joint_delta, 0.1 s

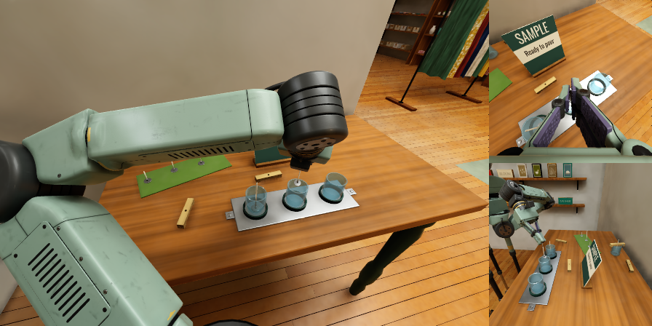R joints -49 110 50 137 88 82 -68, 579 -210 1014, 59 -36 -72, -52 -86 0, 2. Torso joints 548. Base. Camera 240 -14 1289, 77 -13 -63, -17 -99 0

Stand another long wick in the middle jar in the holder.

R504502503502502498495498 B500500500
